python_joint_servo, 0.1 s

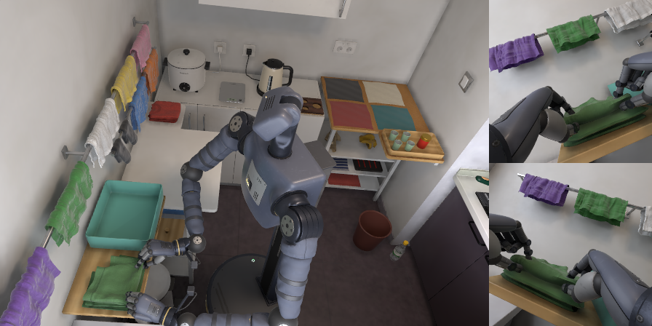R joints 37 15 -88 90 -57 -83 115, 552 14 140, 84 10 -54, 55 -22 81, 0, tips 16 34 125, 17 53 126, 7 45 63, -10 43 56, -22 42 51. L joints 16 33 -34 84 -19 20 68, 598 120 143, 54 -65 -54, -55 22 -81, 7, tips 15 -30 124, 16 -60 126, 7 -45 69, -10 -41 60, -22 -40 55. Torso joints 849. Base. Camera 527 678 1370, -32 -61 -73, -92 37 9
right.servo_j([0.642, 0.265, -1.539, 1.576, -0.987, -1.451, 2.012])
right.gripper.move(0.000)
right.move_thumb(0.016, 0.034, 0.125)
right.move_index(0.017, 0.053, 0.126)
right.move_middle(0.007, 0.045, 0.063)
right.move_ring(-0.010, 0.043, 0.056)
right.move_little(-0.022, 0.042, 0.051)
left.servo_j([0.278, 0.571, -0.588, 1.464, -0.333, 0.349, 1.192])
left.gripper.move(0.007)
left.move_thumb(0.015, -0.030, 0.124)
left.move_index(0.016, -0.060, 0.126)
left.move_middle(0.007, -0.045, 0.069)
left.move_ring(-0.010, -0.041, 0.060)
left.move_little(-0.022, -0.040, 0.055)
torso.move(0.849)
base.move(0.000, 0.000, 0.000)

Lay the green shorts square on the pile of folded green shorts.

right.servo_j([0.642, 0.266, -1.539, 1.577, -0.986, -1.451, 2.011])
right.move_thumb(0.018, 0.065, 0.111)
right.move_index(0.022, 0.022, 0.110)
right.move_little(-0.021, 0.042, 0.051)
left.servo_j([0.285, 0.575, -0.593, 1.468, -0.332, 0.344, 1.198])
left.gripper.move(0.037)
left.move_thumb(0.015, -0.012, 0.124)
left.move_index(0.015, -0.083, 0.125)
left.move_middle(0.007, -0.043, 0.074)
left.move_ring(-0.010, -0.040, 0.061)
left.move_little(-0.021, -0.039, 0.059)
